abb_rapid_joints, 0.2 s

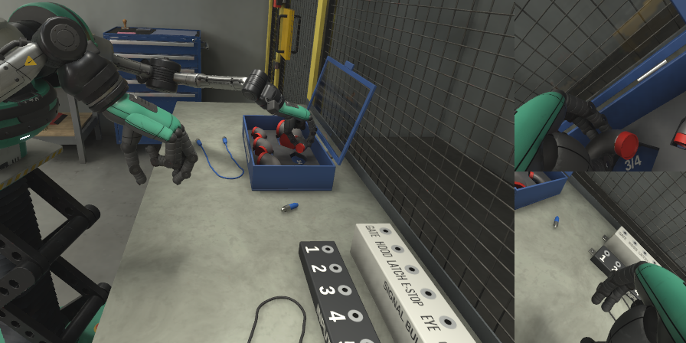R joints 66 59 -40 125 70 -85 30, 466 -165 195, 0 1 -100, 90 43 0, 38, tips 16 20 124, 23 74 125, 6 73 125, -10 40 66, -21 39 60. L joints 64 49 -54 85 26 -69 53, 669 355 68, 17 16 -97, -91 -36 -22, 18, tips 14 -36 122, 26 -68 126, 6 -69 127, -10 -43 56, -22 -42 51. Torso joints 241. Base. Camera 684 -641 462, -12 89 -45, 99 16 5
T_ROB_R: MoveAbsJ [66.1,58.7,-40.3,125.1,69.7,-85.0,30.0], vmax, fine, tool0;
T_ROB_R: g_MoveTo 38.2;
T_ROB_R: Set_thumb [15.5,20.4,124.4];
T_ROB_R: Set_index [23.5,73.9,125.0];
T_ROB_R: Set_middle [6.0,73.5,125.4];
T_ROB_R: Set_ring [-9.7,40.2,65.8];
T_ROB_R: Set_little [-21.0,38.8,59.8];
T_ROB_L: MoveAbsJ [63.7,48.8,-53.6,84.6,25.7,-68.7,53.2], vmax, fine, tool0;
T_ROB_L: g_MoveTo 18.0;
T_ROB_L: Set_thumb [14.0,-35.7,122.4];
T_ROB_L: Set_index [25.8,-68.2,126.2];
T_ROB_L: Set_middle [5.9,-69.2,127.3];
T_ROB_L: Set_ring [-10.2,-43.2,55.8];
T_ROB_L: Set_little [-22.1,-42.0,50.8];
Set_torso [241.0];
Set_base [0.0,0.0,0.0];

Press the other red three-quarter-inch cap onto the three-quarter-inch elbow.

T_ROB_R: MoveAbsJ [66.1,58.8,-40.3,125.1,69.7,-84.9,30.0], vmax, fine, tool0;
T_ROB_R: g_MoveTo 38.5;
T_ROB_R: Set_thumb [15.2,20.2,124.4];
T_ROB_R: Set_index [23.4,73.8,125.0];
T_ROB_R: Set_middle [6.8,73.6,125.4];
T_ROB_R: Set_ring [-9.8,40.4,65.4];
T_ROB_R: Set_little [-20.8,38.7,59.8];
T_ROB_L: MoveAbsJ [62.5,48.6,-53.9,84.4,24.2,-67.5,54.4], vmax, fine, tool0;
T_ROB_L: g_MoveTo 3.3;
T_ROB_L: Set_thumb [18.6,-65.6,107.4];
T_ROB_L: Set_index [21.9,-50.9,120.9];
T_ROB_L: Set_middle [5.8,-52.5,121.1];
T_ROB_L: Set_ring [-10.4,-43.4,55.8];
T_ROB_L: Set_little [-21.5,-41.5,51.0];
Set_base [0.0,-0.2,0.0];
